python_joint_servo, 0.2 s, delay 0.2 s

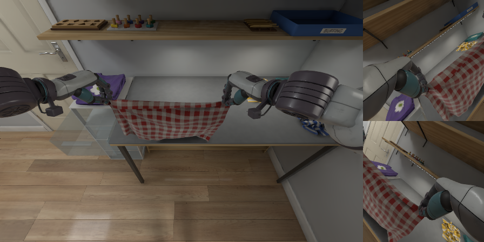R joints 70 70 -56 143 35 -61 58, 573 -172 1143, 36 13 -92, 87 31 39, 0, tips 21 49 154, 30 60 154, 11 62 155. L joints 80 88 -67 137 46 -40 49, 576 289 1144, 35 -14 -93, -87 32 -38, 0, tips 25 -57 152, 30 -75 153, 6 -65 155. Torso joints 523. Base. Head 0 49. Camera 161 0 1494, 66 0 -75, 0 -100 0
right.servo_j([1.229, 1.221, -0.970, 2.490, 0.610, -1.067, 1.011])
right.gripper.move(0.000)
right.move_thumb(0.021, 0.049, 0.154)
right.move_index(0.030, 0.060, 0.154)
right.move_middle(0.011, 0.062, 0.155)
left.servo_j([1.391, 1.533, -1.171, 2.398, 0.801, -0.691, 0.863])
left.gripper.move(0.000)
left.move_thumb(0.025, -0.057, 0.152)
left.move_index(0.030, -0.075, 0.153)
left.move_middle(0.006, -0.065, 0.155)
torso.move(0.523)
base.move(0.000, 0.000, 0.000)
head.move(-0.001, 0.852)

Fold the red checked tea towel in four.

right.servo_j([1.227, 1.224, -0.970, 2.495, 0.609, -1.068, 1.012])
right.move_thumb(0.027, 0.090, 0.135)
right.move_index(0.028, 0.037, 0.142)
right.move_middle(0.007, 0.048, 0.147)
left.servo_j([1.389, 1.538, -1.171, 2.403, 0.802, -0.688, 0.864])
left.move_thumb(0.026, -0.088, 0.135)
left.move_index(0.030, -0.057, 0.146)
left.move_middle(0.007, -0.053, 0.148)
head.move(-0.003, 0.851)
